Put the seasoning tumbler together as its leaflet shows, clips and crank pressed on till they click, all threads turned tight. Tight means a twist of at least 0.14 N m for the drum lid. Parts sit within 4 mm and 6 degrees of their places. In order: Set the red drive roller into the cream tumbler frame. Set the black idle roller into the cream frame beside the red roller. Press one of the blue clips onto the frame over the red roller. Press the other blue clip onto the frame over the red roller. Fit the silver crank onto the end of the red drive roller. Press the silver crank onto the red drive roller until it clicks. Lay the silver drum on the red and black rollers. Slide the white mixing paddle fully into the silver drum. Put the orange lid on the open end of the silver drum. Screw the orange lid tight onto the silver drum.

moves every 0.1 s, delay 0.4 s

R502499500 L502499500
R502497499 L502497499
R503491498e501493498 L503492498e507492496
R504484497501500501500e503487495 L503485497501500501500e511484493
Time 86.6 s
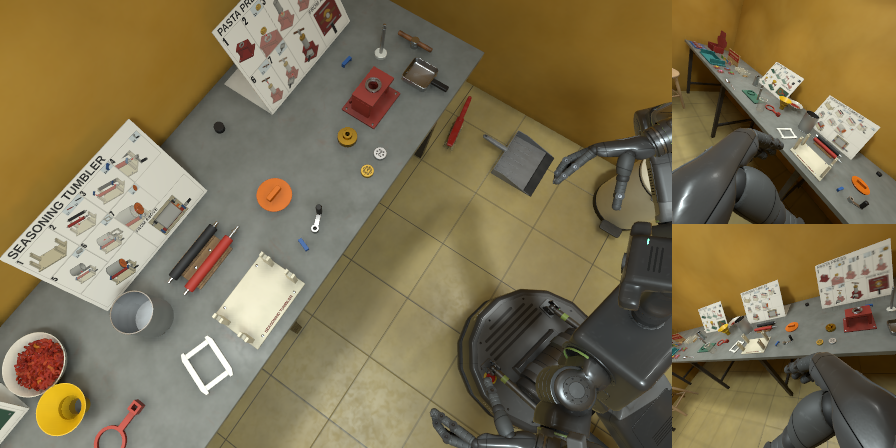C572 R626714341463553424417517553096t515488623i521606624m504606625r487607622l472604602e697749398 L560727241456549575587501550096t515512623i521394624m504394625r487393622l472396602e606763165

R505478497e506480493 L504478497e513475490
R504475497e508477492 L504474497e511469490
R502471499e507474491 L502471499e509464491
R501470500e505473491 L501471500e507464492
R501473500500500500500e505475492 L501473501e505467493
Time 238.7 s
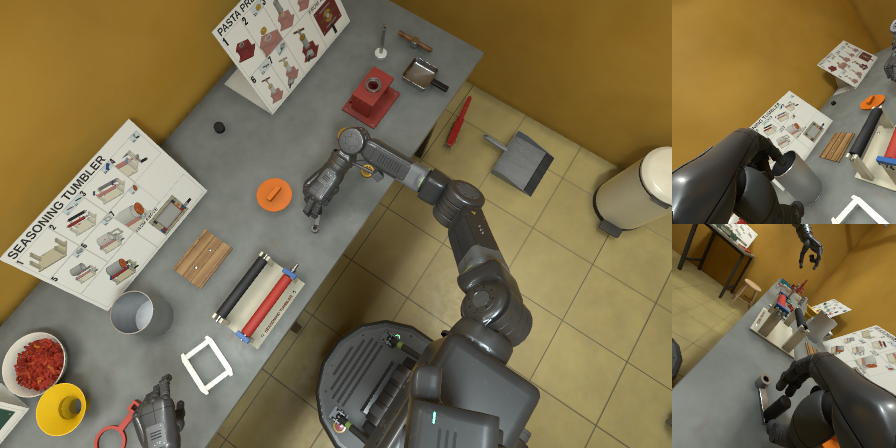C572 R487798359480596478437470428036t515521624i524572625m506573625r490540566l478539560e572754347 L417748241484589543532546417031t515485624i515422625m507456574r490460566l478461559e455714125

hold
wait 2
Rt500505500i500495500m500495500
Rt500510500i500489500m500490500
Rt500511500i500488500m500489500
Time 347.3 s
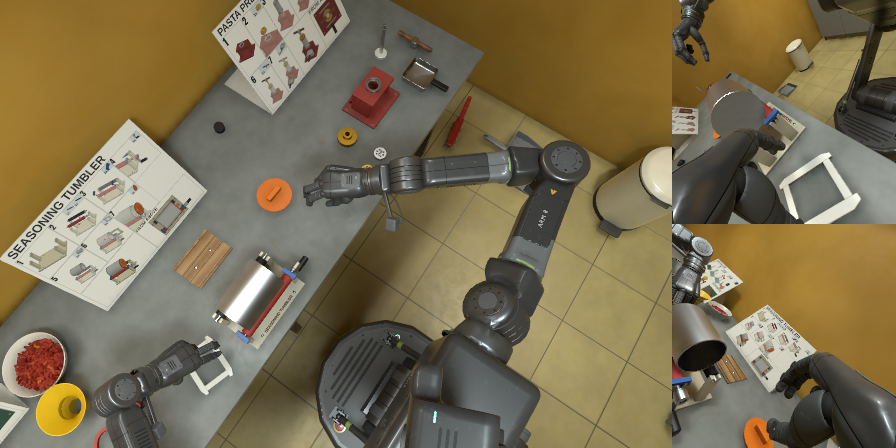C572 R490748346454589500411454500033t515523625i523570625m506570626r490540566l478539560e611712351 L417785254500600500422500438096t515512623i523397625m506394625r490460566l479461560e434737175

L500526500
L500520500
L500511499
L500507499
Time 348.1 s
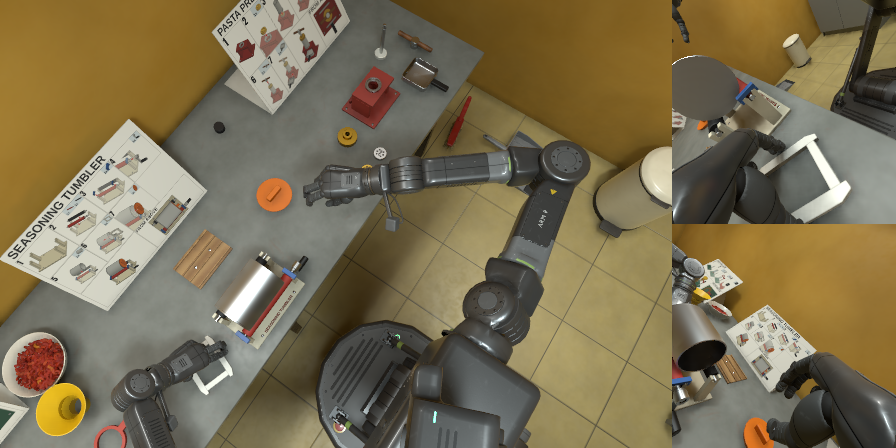C572 R490748346454589500411454500033t515523625i523570625m506570626r490540566l478539560e611712351 L416804255500600500422500438096t515512623i523397625m506394625r490460566l479461560e437745179

Li500504500m500511500
Lt500492501i501500500m500505500
Lt500499501i501496499m500505500
Lt500491502i500499500m500502500r500500499l500500499
Lt501480502i499506501m500508500r500500497l500500497
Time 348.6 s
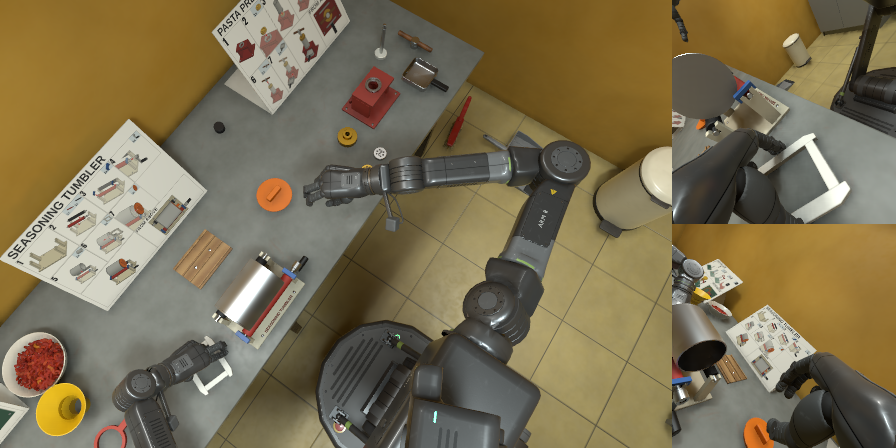C572 R490748346454589500411454500033t515523625i523570625m506570626r490540566l478539560e611712351 L416804255500600500422500438095t515508624i523400626m506397625r490460566l479461560e437745179

Lt501470501i499511502m500513500
Lt501471500i500512502m500516500r500500497l501500497
Li500512503m500517500r500500497
L500500500r500500497l501500498
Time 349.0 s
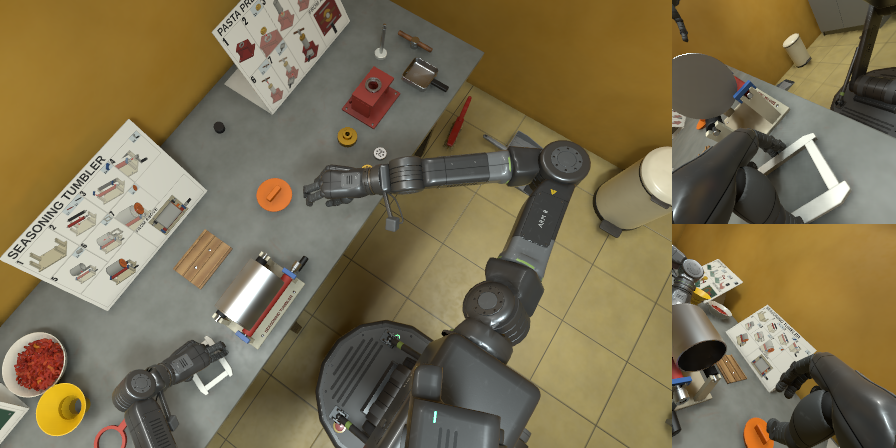C572 R490748346454589500411454500033t515523625i523570625m506570626r490540566l478539560e611712351 L416804255500600500422500438091t515506624i524399626m506400625r490460566l479461559e437745179

Lt500472501r500500497l500500498
Lr500500497l500500498
L500501499
Lr500499498l500499498e498497500
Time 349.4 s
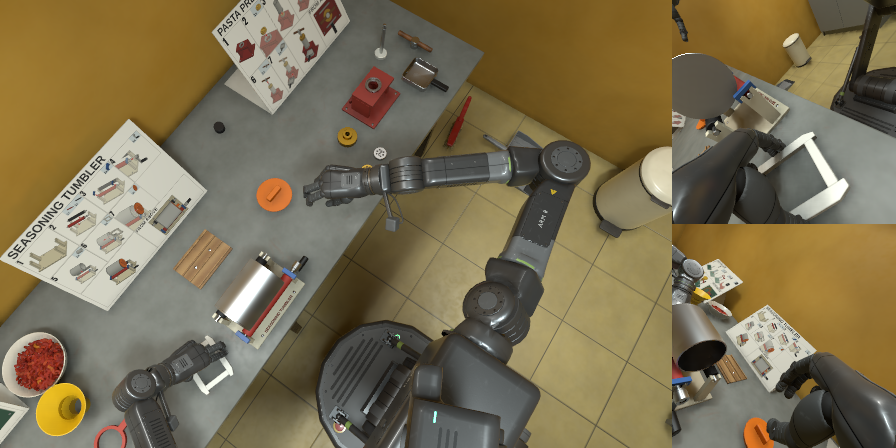C572 R490748346454589500411454500033t515523625i523570625m506570626r490540566l478539560e611712351 L416804255500600500422500438089t516503624i524399626m506400625r490460562l479460556e437745179

L500501499499501500500
L500500498499503500500
L501500496500508500500r499499499l500499499
L501500494500515501500
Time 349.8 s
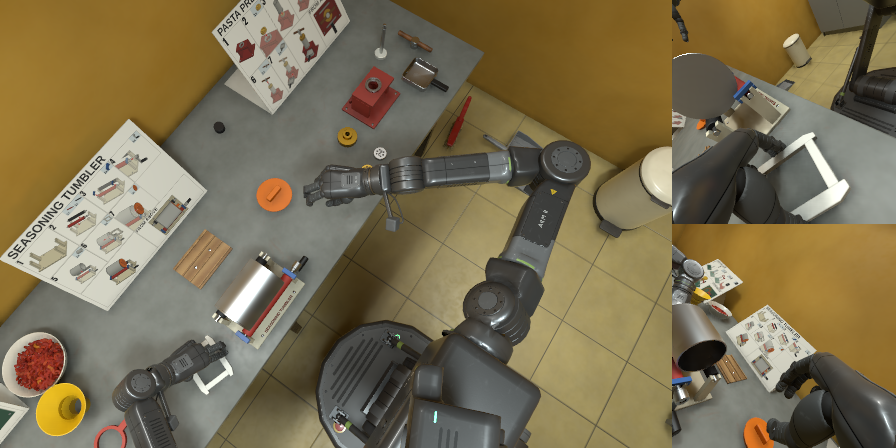C572 R490748346454589500411454500033t515523625i523570625m506570626r490540566l478539560e611712351 L416804255500600501422501438089t515504624i524399626m506401625r490460559l479460554e437745180

L502499492500521501500
L502499491500525501500r500499499
L502500490500527500500
L502500490500527500500
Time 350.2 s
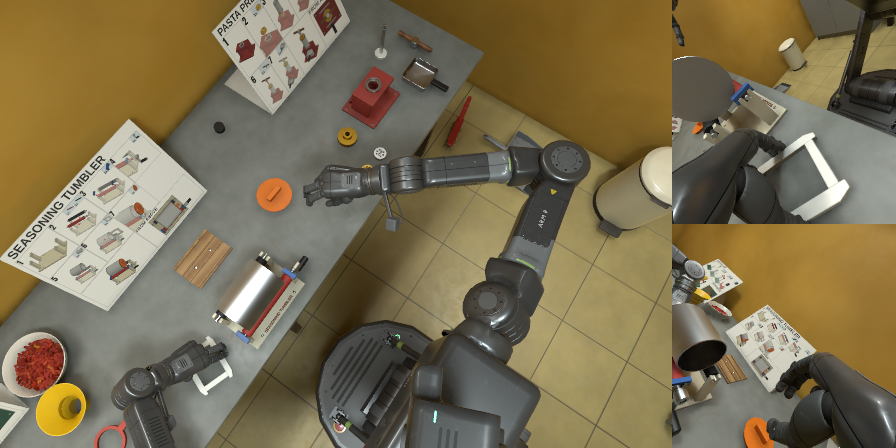C572 R490748346454589500411454500033t515523625i523570625m506570626r490540566l478539560e611712351 L416804254501600500418501443089t515504624i524400626m506401625r490459557l478459552e436744180

L502500490500525500500
L502500491500523500500
L501501493500519500500
L501501495500513500500
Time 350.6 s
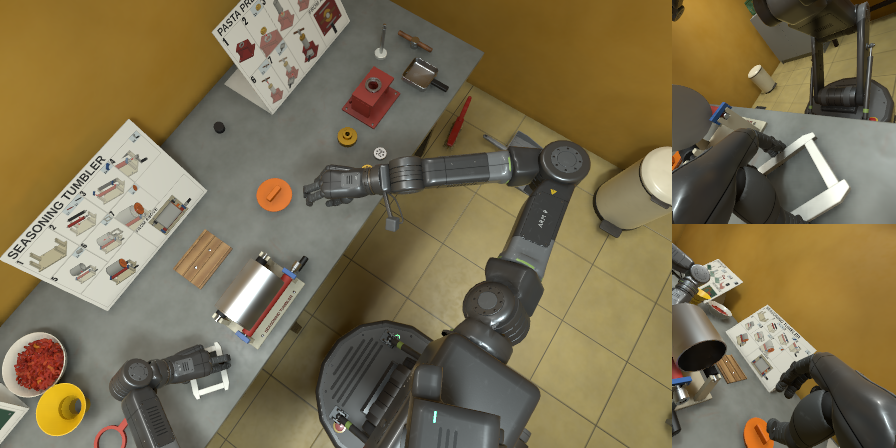C572 R490748346454589500411454500033t515523625i523570625m506570626r490540566l478539560e611712351 L417804251500600500404500473089t515504624i524400626m506401625r490458556l478458552e435743186

hold
L501502498500502501500
hold
Lt499471500r500499499l500500499
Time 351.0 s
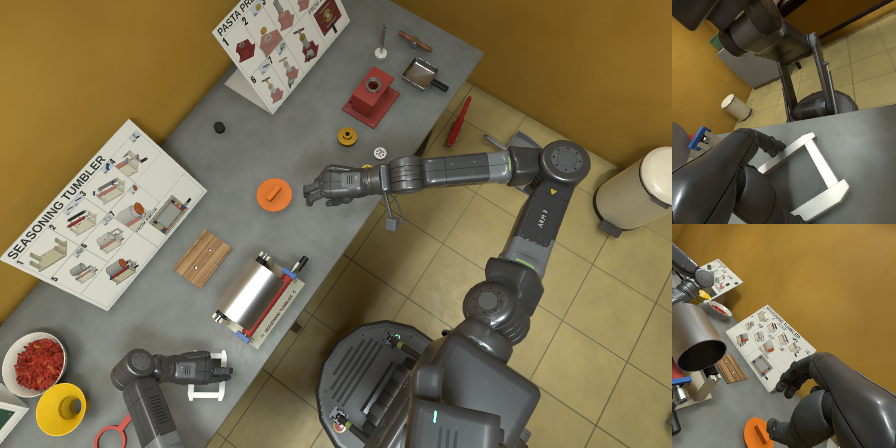C572 R490748346454589500411454500033t515523625i523570625m506570626r490540566l478539560e611712351 L418804248501600501400501502089t515504624i524400626m506401625r490458556l478459551e435742191

hold
Rt500498500i500502500m500502500 Lt499478501i500508502m500512500
Rt500493500i500508500m500508500 Lt500493501i500503501m500504500l500500501
Rt500487500i500513500m500513500 Lt500501500i500499500m500499500r500501501
Rt500484500i500516500m500516500 Lt500501500m500499500
Rt500482500i500517500m500517500 L500501499t500501500i500499499m500498500
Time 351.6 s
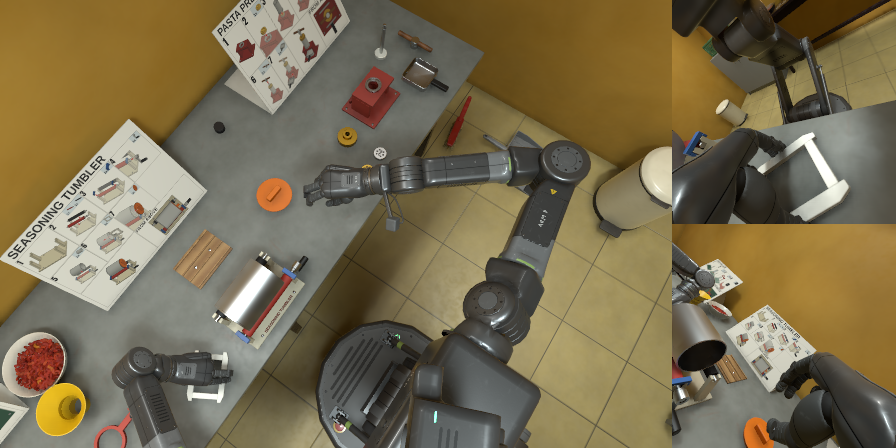C572 R490748346454589500411454500033t515523625i523570625m506570626r490540566l478539560e611712351 L418804248501600500400501505089t515504624i524400626m506401625r490457556l478458551e435742192

Rt500482500i500517500m500517500 Lt501501501m500497501
Rt500483498i500514499m500517499 Lt501504499i500498499m500493500r500500501l501500501
Lt501504499i500495498m500492500r500501504l500500503
Ri500505499 Lt500504499i500493498m500493500r500501503l501502505
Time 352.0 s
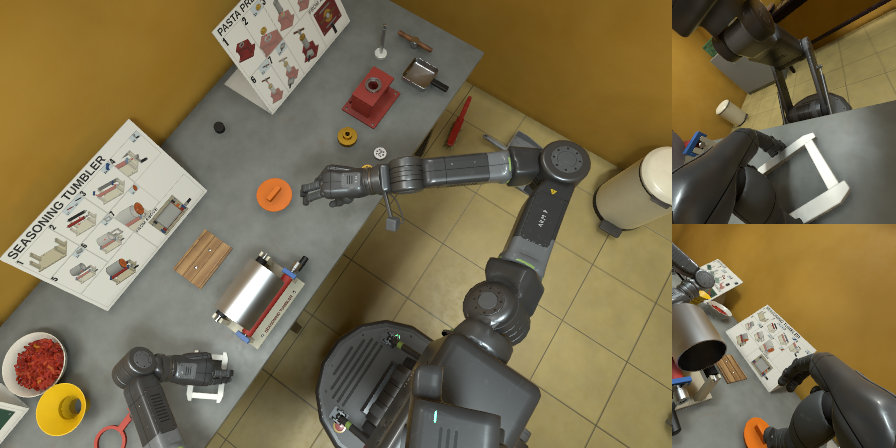C572 R490748346454589500411454500058t515511625i523584626m506583626r490540566l478539560e611712351 L418805248501600500400501505093t515507624i524399626m506400625r490458556l478458552e435742192

Lt500502500i501491497r500501506l500501503
Lt500499500m501497500l501502503
Li500499499m501499500r500500504l501501503
Lr500500502
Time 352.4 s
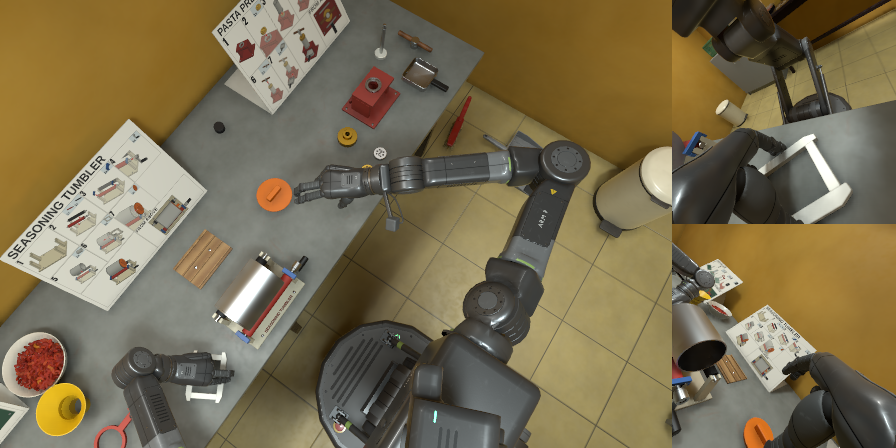C572 R490748346454589500411454500096t515490624i524602625m506604625r490540566l478539560e611712351 L418805248501600500400501505096t515511623i523400626m506394625r490459558l478459553e435742192

Lr500500502l500500502
Lm500501500
hold
Lm500502501
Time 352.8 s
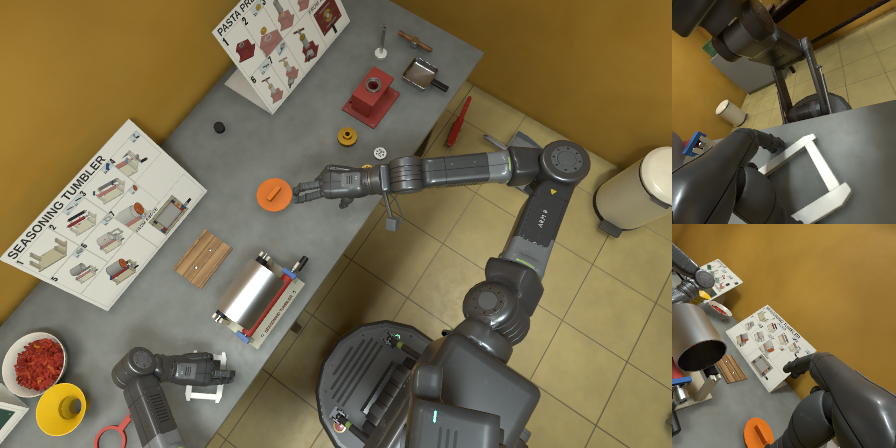C572 R490748346454589500411454500096t515488623i524605624m506606625r490540566l478539560e611712351 L418805248501600500400501505096t515512623i524394624m506391625r490460564l479461558e435742192

hold
Lm500502501
Lm500503501
hold
hold
Lm500504501
Lm500504500
hold
hold
Lm500504501
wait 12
Lm500504501
hold
hold
hold
hold
hold
Lm500505502
hold
hold
hold
hold
Lm500504500
